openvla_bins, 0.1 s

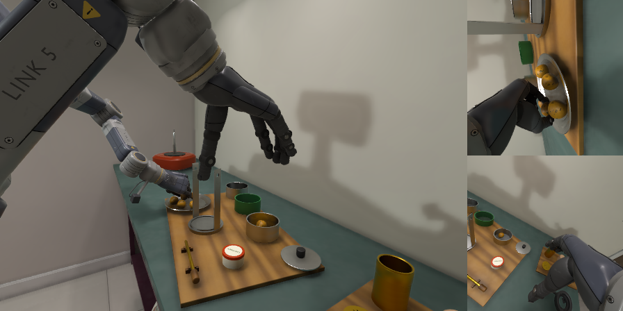R 11 9 331, 3 92 40, 86 -23 45, 96, tips 15 -12 123, 21 106 124, 4 106 125, -13 107 122, -28 104 102. L -197 158 883, 10 50 86, -98 -11 18, 13, tips 15 -28 124, 15 -67 125, 7 -44 67, -10 -40 59, -21 -40 53. Base. Camera 360, 2 -98 -18

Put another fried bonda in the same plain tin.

128 128 128 128 128 128 255 128 128 128 128 128 128 128 128 128 128 128 128 128 128 128 136 120 123 121 129 130 1 128 128 128 128 128 128 128 128 128 128 128 128 128 128 128 128 128 128
